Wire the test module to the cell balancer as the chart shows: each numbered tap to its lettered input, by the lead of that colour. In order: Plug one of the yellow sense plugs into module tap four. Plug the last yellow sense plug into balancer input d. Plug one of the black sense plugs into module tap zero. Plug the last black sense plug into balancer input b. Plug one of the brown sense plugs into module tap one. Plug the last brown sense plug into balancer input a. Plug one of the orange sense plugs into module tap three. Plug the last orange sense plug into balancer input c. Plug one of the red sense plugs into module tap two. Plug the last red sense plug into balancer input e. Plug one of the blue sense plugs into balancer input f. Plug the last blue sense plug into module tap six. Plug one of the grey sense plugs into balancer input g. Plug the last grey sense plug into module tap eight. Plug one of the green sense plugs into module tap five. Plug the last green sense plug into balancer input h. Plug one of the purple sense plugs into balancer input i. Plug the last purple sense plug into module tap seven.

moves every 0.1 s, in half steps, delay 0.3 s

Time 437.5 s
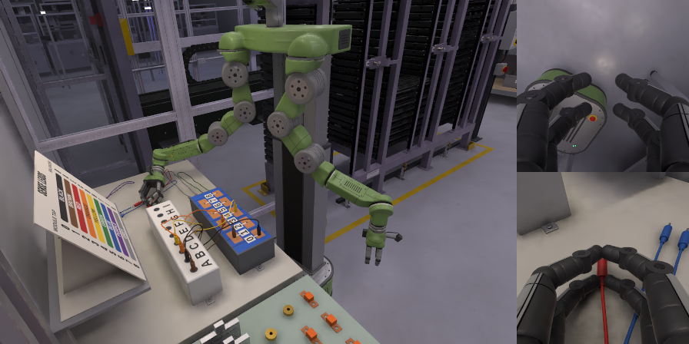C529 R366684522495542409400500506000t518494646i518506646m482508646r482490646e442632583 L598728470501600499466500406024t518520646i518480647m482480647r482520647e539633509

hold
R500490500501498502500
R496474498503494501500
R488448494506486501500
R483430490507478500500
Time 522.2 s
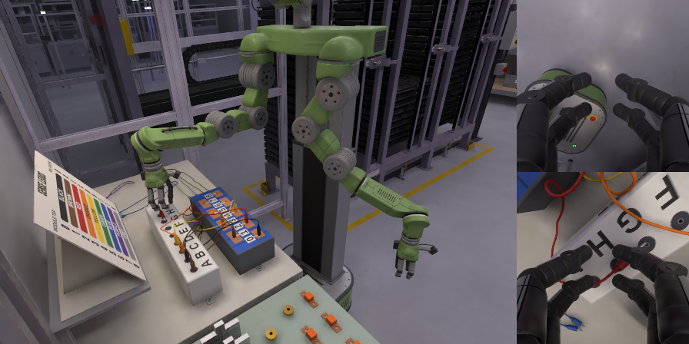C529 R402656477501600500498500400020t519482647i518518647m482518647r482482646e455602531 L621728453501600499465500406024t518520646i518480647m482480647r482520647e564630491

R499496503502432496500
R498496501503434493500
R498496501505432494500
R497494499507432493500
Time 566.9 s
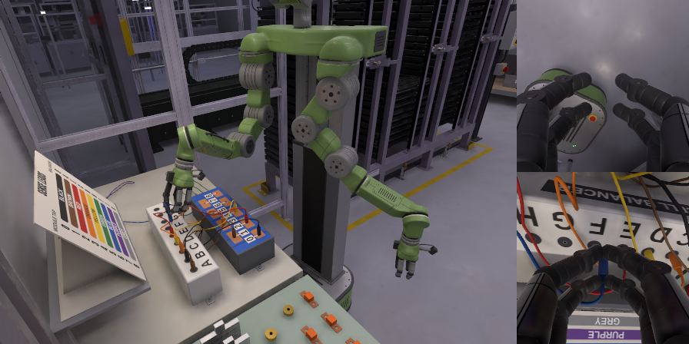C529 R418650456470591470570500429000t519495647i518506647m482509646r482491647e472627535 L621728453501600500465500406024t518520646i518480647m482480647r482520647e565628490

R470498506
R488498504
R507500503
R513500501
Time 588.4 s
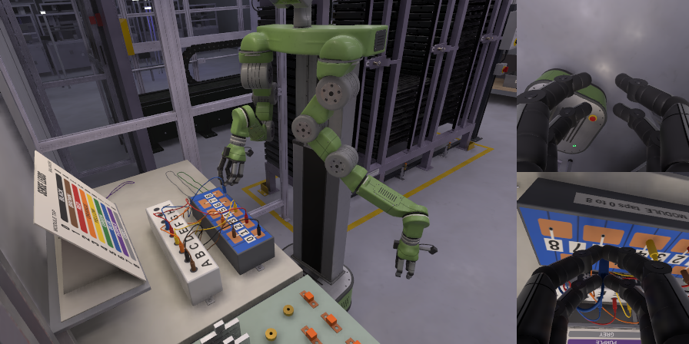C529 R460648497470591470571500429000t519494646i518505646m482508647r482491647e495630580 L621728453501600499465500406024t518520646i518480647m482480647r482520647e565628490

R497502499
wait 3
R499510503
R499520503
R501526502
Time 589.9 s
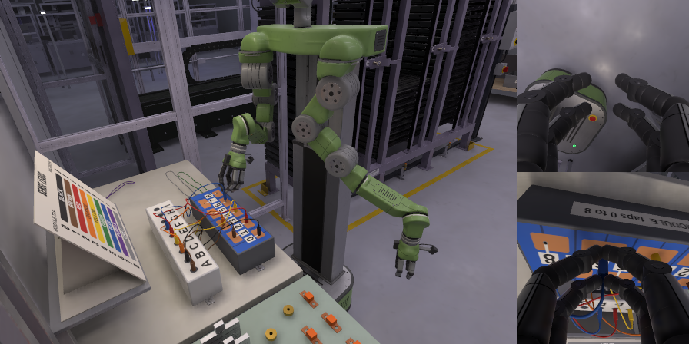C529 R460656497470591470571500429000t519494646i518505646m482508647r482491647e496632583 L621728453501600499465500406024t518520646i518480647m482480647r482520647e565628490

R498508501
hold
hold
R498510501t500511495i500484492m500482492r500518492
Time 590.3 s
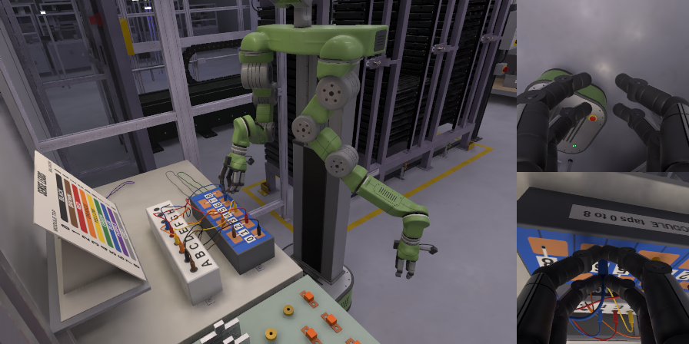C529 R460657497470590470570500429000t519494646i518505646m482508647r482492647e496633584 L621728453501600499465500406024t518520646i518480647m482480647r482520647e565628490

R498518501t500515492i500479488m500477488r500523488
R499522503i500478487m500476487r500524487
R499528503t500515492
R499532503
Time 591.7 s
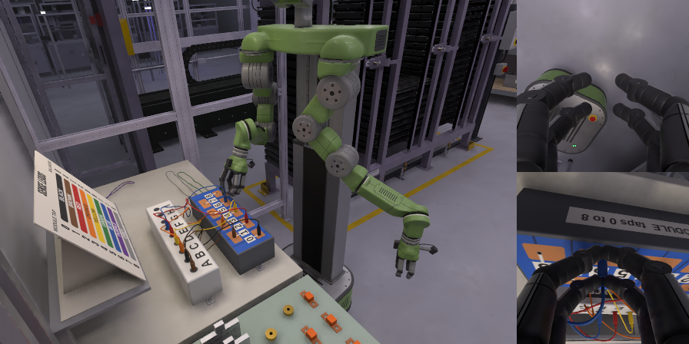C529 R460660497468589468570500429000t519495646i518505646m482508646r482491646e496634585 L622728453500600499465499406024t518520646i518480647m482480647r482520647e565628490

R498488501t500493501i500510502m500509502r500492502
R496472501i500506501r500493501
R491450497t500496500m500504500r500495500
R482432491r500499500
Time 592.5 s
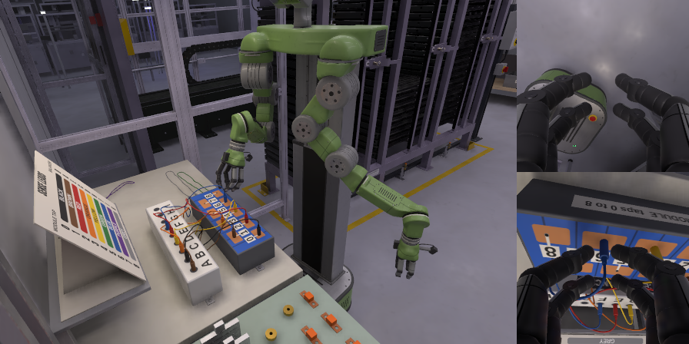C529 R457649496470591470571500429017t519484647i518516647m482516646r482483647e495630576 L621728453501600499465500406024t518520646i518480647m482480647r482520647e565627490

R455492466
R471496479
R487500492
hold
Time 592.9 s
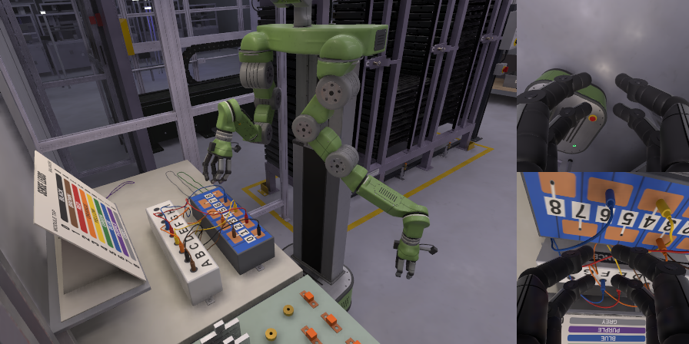C529 R446639488470591471571500429017t519484647i518516647m482516646r482483647e489627562 L621728453501600499465500406024t518520646i518480647m482480647r482520647e565627490

R501500502
hold
B500499500
B497493496
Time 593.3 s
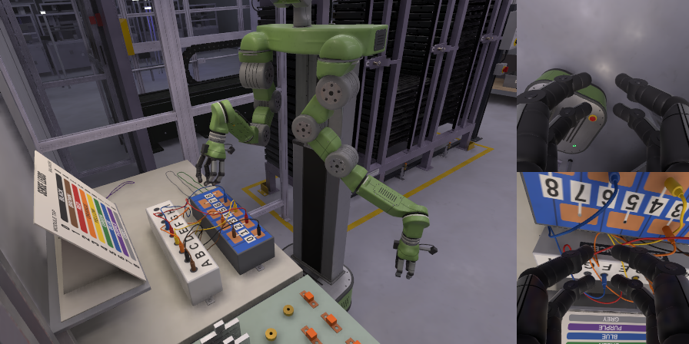C529 R443639486470591471571500429017t519484647i518517647m482516646r482483647e489627561 L621728453501600499465500406024t518520646i518480647m482480647r482520647e565627490

B492481490
B486467483
B481455477
B477447472
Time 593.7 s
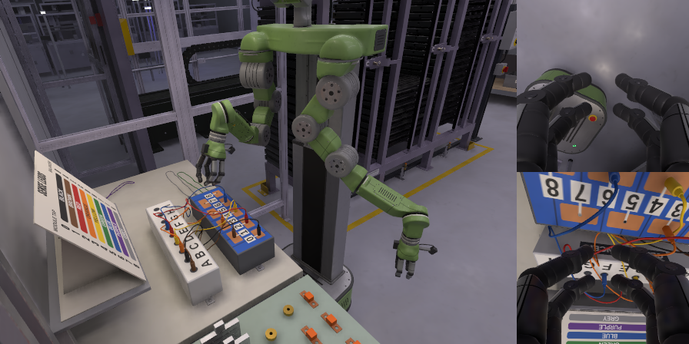C529 R443639487470591471570501429017t519484647i518517647m482516646r482483647e488627565 L620729454500600500465500406024t518520646i518480647m482480647r482520647e563627493

B475443470
B475444471
B478449474
B482459478
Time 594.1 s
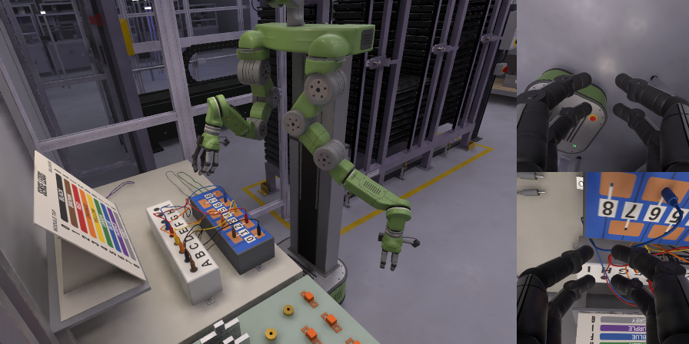C529 R433639511468591472566500425017t519484647i518517647m482516646r482483647e484627583 L609728466501600499459500409024t518520646i518480647m482480647r482520647e555627507

B487470484
B493484491
hold
hold
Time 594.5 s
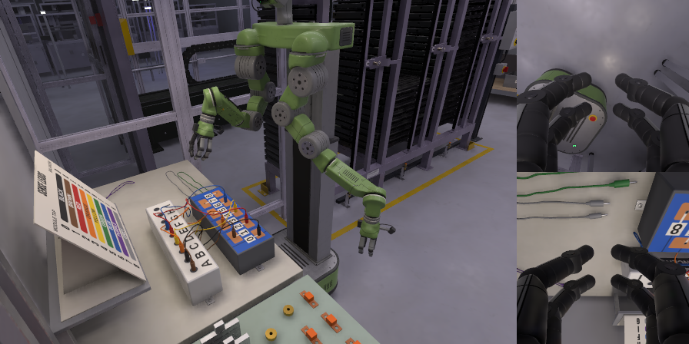C529 R423639545466591475559500419017t519484647i518517647m482516646r482483647e480627612 L595728486501600499452499412024t518520646i518480647m482480647r482520647e544627531

hold
hold
hold
hold
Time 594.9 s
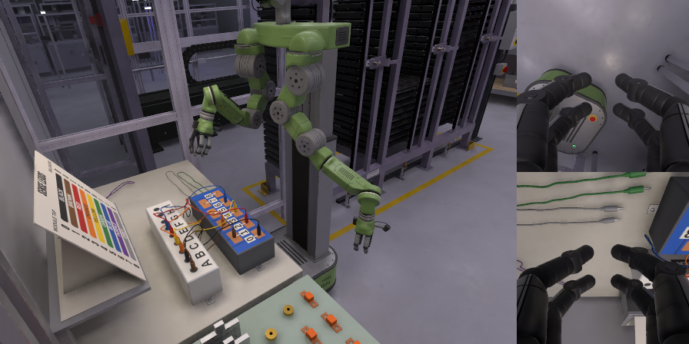C529 R423639546466591475559500419017t519484647i518517647m482516646r482483647e479627614 L594728486500600499451500413024t518520646i518480647m482480647r482520647e544627532

hold
hold
hold
R502500499502506499500
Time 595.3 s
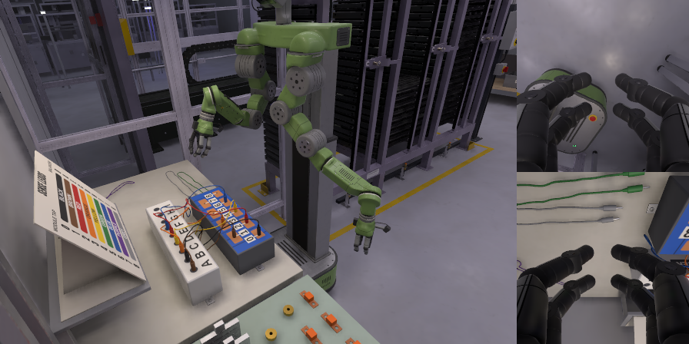C529 R423639547466591475559500419017t519484647i518517647m482516646r482483647e479627614 L593728487500600499451500413024t518520646i518480647m482480647r482520647e544627532

R502500499502514496500
R498504497504526492500
R493512493506536488500
R484526487508542480500
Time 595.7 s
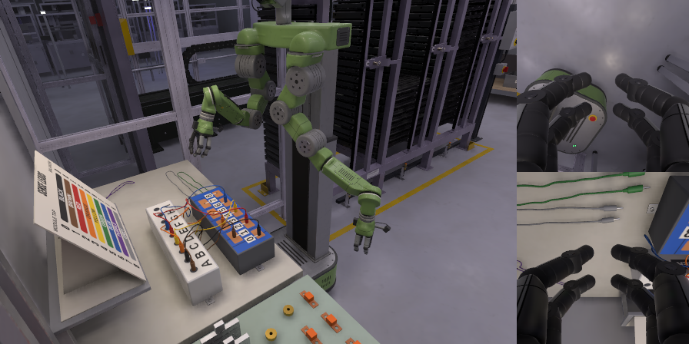C529 R423639547466591476557500418017t519484647i518517647m482516646r482483647e479627614 L594728487500600499451500413024t518520646i518480647m482480647r482520647e544627532

R478536481510546472500
R474536479509546467500
R472534480507546464500
R473534482504546463500
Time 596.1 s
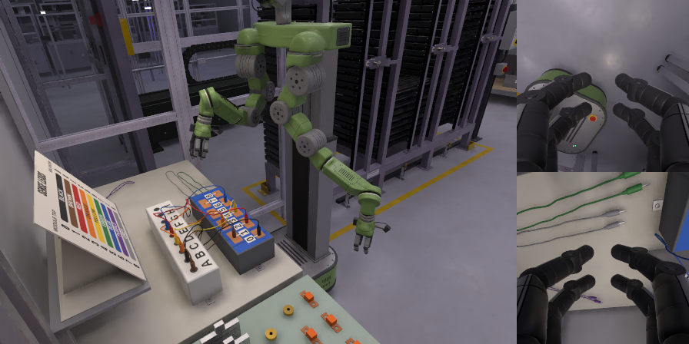C529 R421643545472596490533500405017t519484647i518517647m482516646r482483647e474619606 L594728487500600499451500413024t518520646i518480647m482480647r482520647e544627532

R475534485499546464500
R476534487497544463500
R476534487493544461500
R476534490488542462500
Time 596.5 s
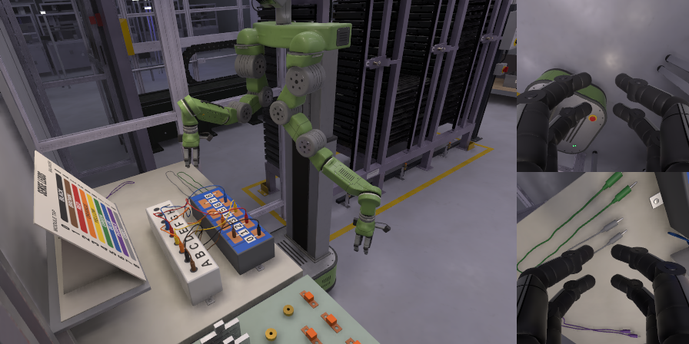C529 R416651540497600501500501400017t519484647i518517647m482516646r482483647e463609596 L593728487500600499451500413024t518520646i518480647m482480647r482520647e544627532

R477534491486542461500
R478534493484540463500
R481534496481538462500e459514511
R484534501477536463500
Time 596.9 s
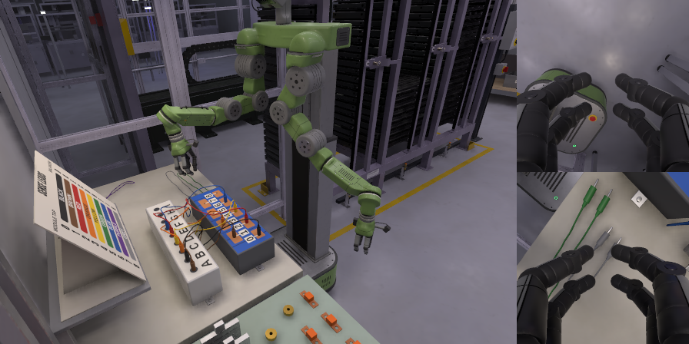C529 R412658537523597493469501405017t519484647i518517647m482516646r482483647e452605593 L593728487500600499451500413024t518520646i518480647m482480647r482520647e544627532

R486534505472534463500
R489532505471532464500
R493534507469530466500
R494534509468528468500
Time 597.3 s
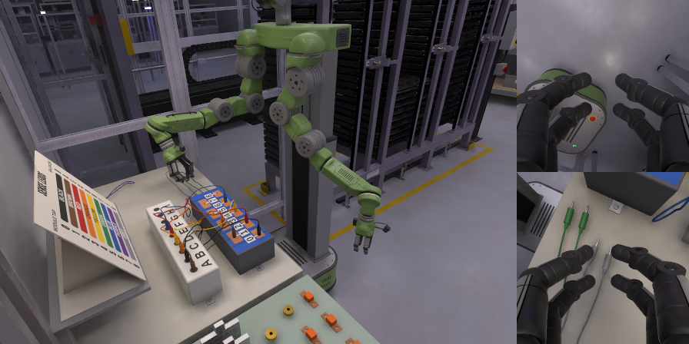C529 R408664536545585471444501417017t519484647i518517647m482516646r482483647e445608596 L593728487501600499451500413024t518520646i518480647m482480647r482520647e544628532

R494534509468526468500
R496532508469524473500
R497526507472520478500
R500522507480514485500
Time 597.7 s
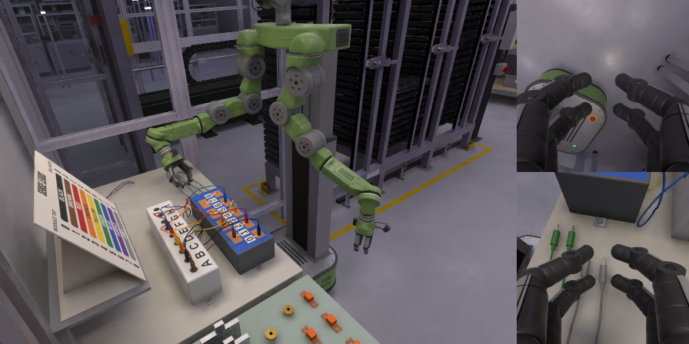C529 R407671536554563444428500430017t519484647i518517647m482516646r482483647e441614602 L593728487500600499451500413024t518520646i518480647m482480647r482520647e544628532

R499514506487510492500
hold
hold
hold
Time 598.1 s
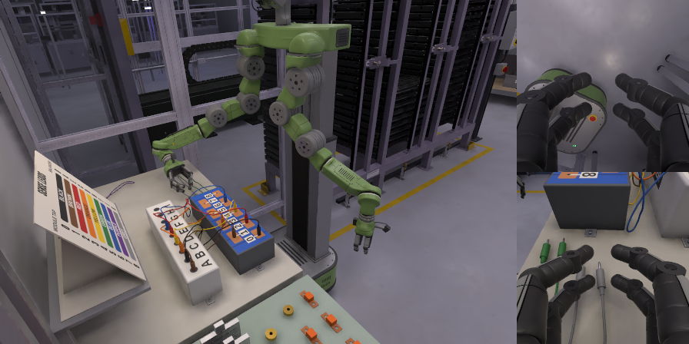C529 R406675537555545429421500439017t519484647i518517647m482516646r482483647e439618605 L593728487501600499451500413024t518520646i518480647m482480647r482520647e544628532

hold
hold
R503498501
hold
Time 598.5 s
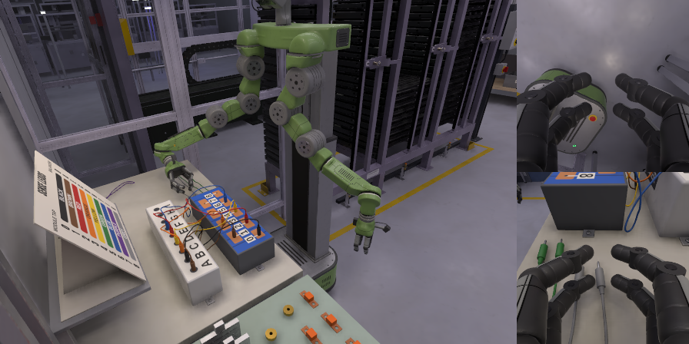C529 R406676537553543427419500441017t519484647i518517647m482516646r482483647e439619606 L593728487501600499451500413024t518520646i518480647m482480647r482520647e544628532

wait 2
R504508502499500498500
R504520502
R504530502
R504534502
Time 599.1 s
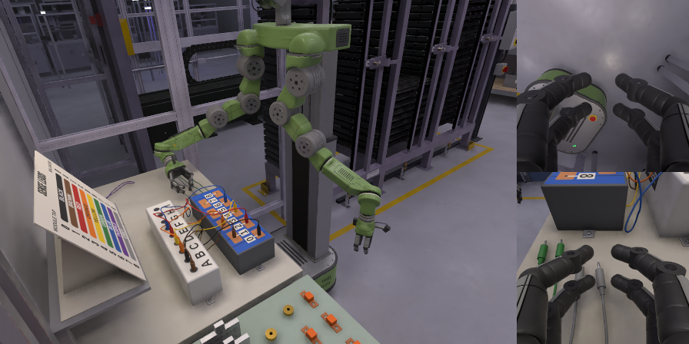C529 R406676537553543427419500441017t519484647i518517647m482516646r482483647e440619605 L593728487501600499451500413024t518520646i518480647m482480647r482520647e544628532

R504528502
R503518501
hold
R501502502
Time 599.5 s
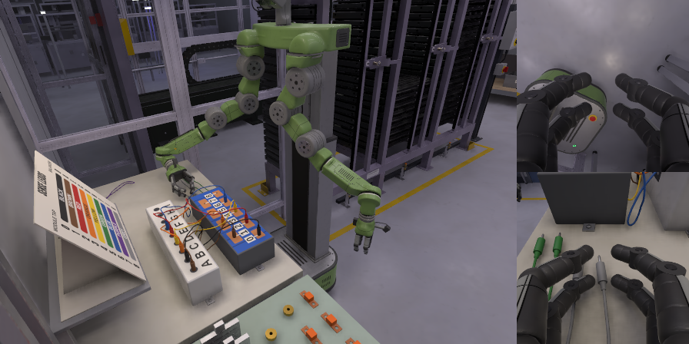C529 R407682537554542427419500441017t519484647i518517647m482516646r482483647e438621605 L593728487501600499451500413024t518520646i518480647m482480647r482520647e544628532

Rt500503500i500497500m500498500r500503500
Rt500505500i500495500m500496500r500505500
Rt500505500i500495500
Rt500505500i500495500m500496500r500506499
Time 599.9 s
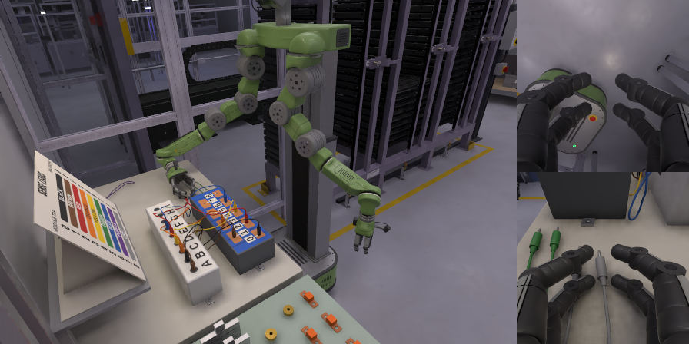C529 R407684537554542427419500441017t519484647i518517647m482516646r482483647e437621605 L593728487500600499451500413024t518520646i518480647m482480647r482520647e544628532

Rt500505500i500495500m500496500r500507499
Rt500505500i500495500m500496500r500507499
Rt500505500i500495500m500495500r500507499
Rt500505500i500494500m500495500r500507499
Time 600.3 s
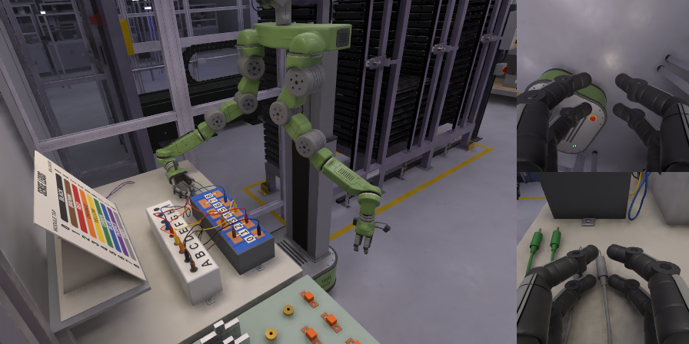C529 R407684537554542427419501441005t519490647i518511647m482512646r482485647e437621605 L593728487500600499451500413024t518520646i518480647m482480647r482520647e544628532

Rt500505500i500494500m500495500r500507499
Rt500506499i500493499m500500499r500502499
Rt500506497i500492496m500494497r500508497
Rt500510495i500486493m500488495r500514494
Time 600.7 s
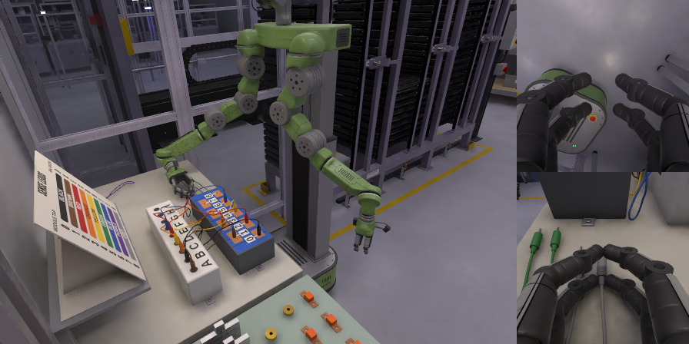C529 R407684537554542427419501441000t519494647i518508648m482508647r482488648e437621605 L593728487500600499451500413024t518520646i518480647m482480647r482520647e544628532

Rt500512494i500482491m500484494r500519493
Rr500518492
Rm500485493
Rr500518492
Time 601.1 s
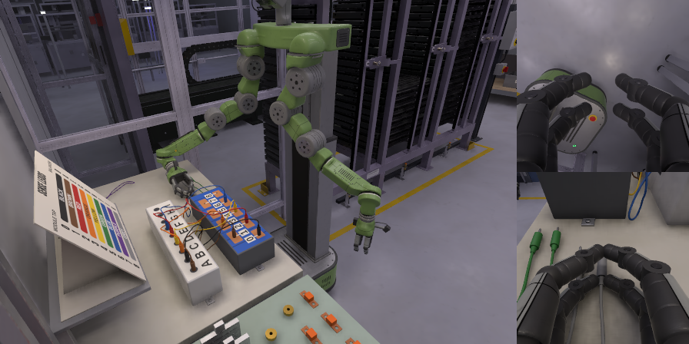C529 R407684537554542427419501441000t519496647i518507648m482507646r482488647e437621605 L593728487500600499451500413024t518520646i518480647m482480647r482520647e544628532

hold
hold
hold
hold
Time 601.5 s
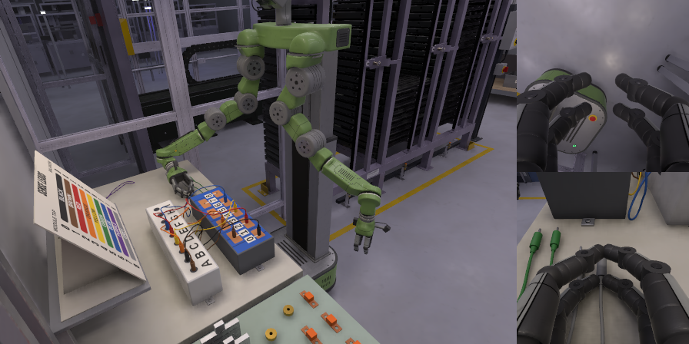C529 R407684537554542427419500441000t519496647i518507648m482506647r482489648e437621605 L593728487500600499451500413024t518520646i518480647m482480647r482520647e544628532

hold
hold
hold
hold
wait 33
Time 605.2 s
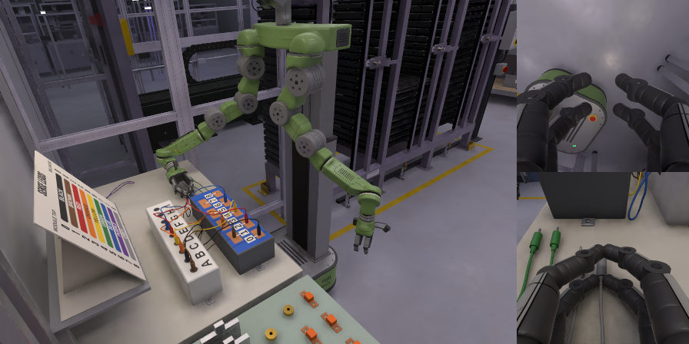C529 R407684537554542427419500441000t519496647i518507648m482506647r482489648e437621605 L593728487500600499451500413024t518520646i518480647m482480647r482520647e544628532

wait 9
R503492501501498502500
R501480497505496504500
R499466491511490509500
R497456485519484516500
R499446477525480522500
R500442471527476525500
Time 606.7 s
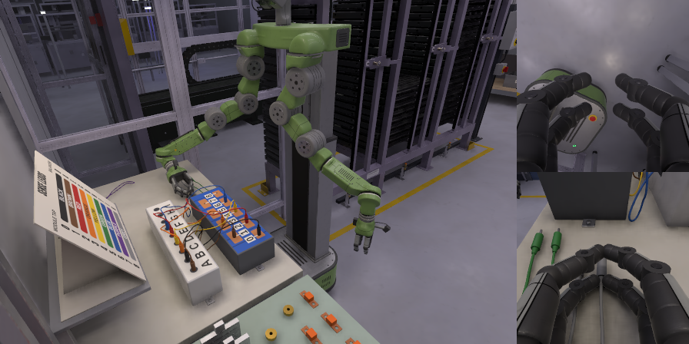C529 R407682536554545429420501439000t519496647i518507648m482506647r482489648e438619604 L593728487501600499451500413024t518520646i518480647m482480647r482520647e544628532

R500440468525474526500
R500440468524474527500
R499438467524472527500
R501438466522470528500
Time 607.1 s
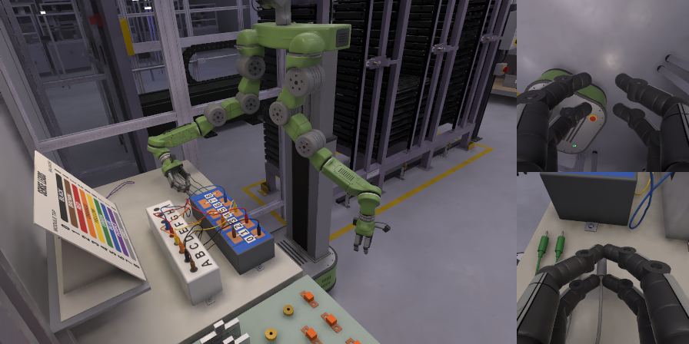C529 R406673532555562444429500430000t519496647i518507648m482506647r482489648e439613599 L593728487501600499451500413024t518520646i518480647m482480647r482520647e544628532

R501436463519468531500
R504438461517466532500
R505436458516464530500
R505434455513462530500
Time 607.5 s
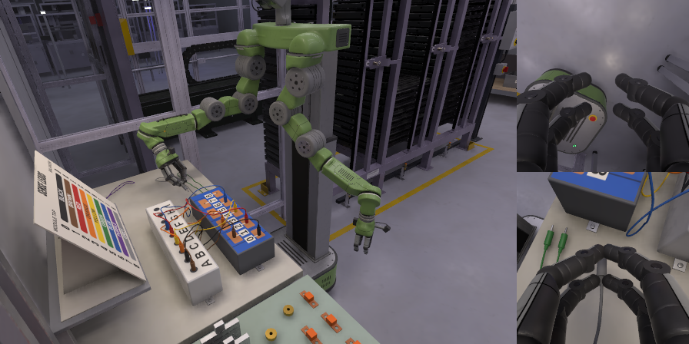C529 R406661526550580467444500417000t519496647i518507648m482506647r482489648e438603590 L593728487501600499451500413024t518520646i518480647m482480647r482520647e544628532

R504436453509460530500
R505436451507458532500
R506436445504456531500
R506438442503454529500
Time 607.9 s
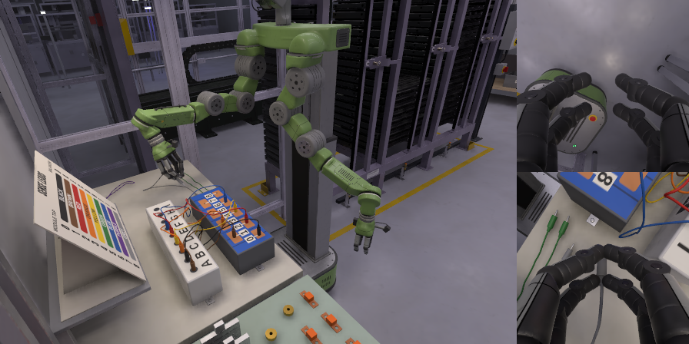C529 R406648517536592488467501406000t519496647i518507648m482506647r482489648e439593578 L593728487501600499451500413024t518520646i518480647m482480647r482520647e544628532

R508446441499452527500
R509454436496450529500
R509468433493448529500
R511482432489448530500
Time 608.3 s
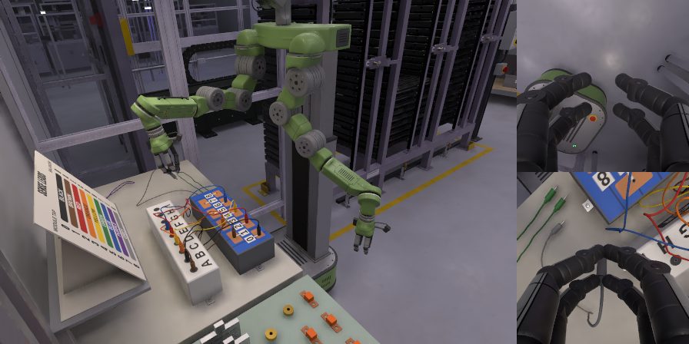C529 R406634505515599501503501400000t519496647i518507648m482506647r482489648e443583564 L593728487501600499451500413024t518520646i518480647m482480647r482520647e544628532

R513502430487448531500
R513520430483450531500
R513534428478452532500
R514544432476456531500
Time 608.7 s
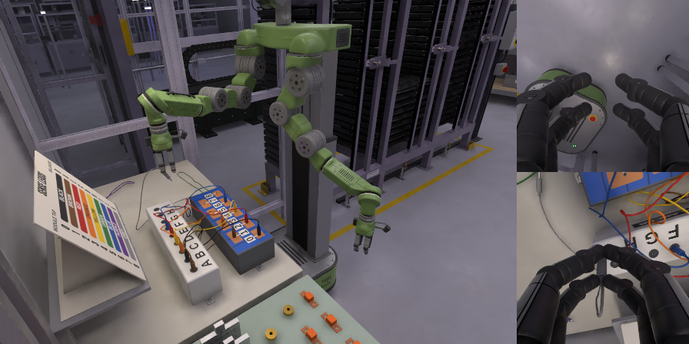C529 R407629490494600498539500408000t519496647i518507648m482506647r482489648e448587555 L593728487501600499451500413024t518520646i518480647m482480647r482520647e544628532

R517556444477468526500
R518560459480482521500
R512552475485492513500
R508536487490496507500
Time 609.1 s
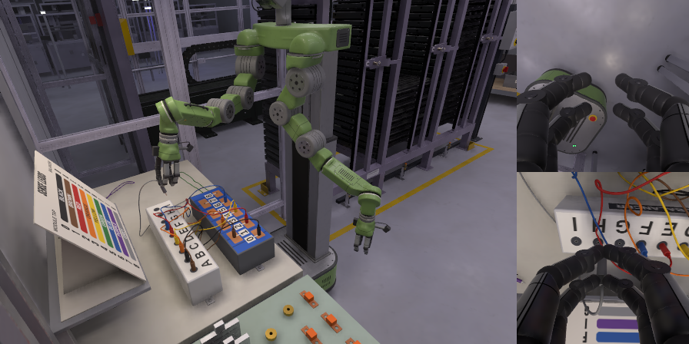C529 R409635476478596483564501423000t519496647i518507648m482506647r482489648e454597554 L593728487501600499451500413024t518520646i518480647m482480647r482520647e544628532

R503520498495500503500
hold
R501500504
hold
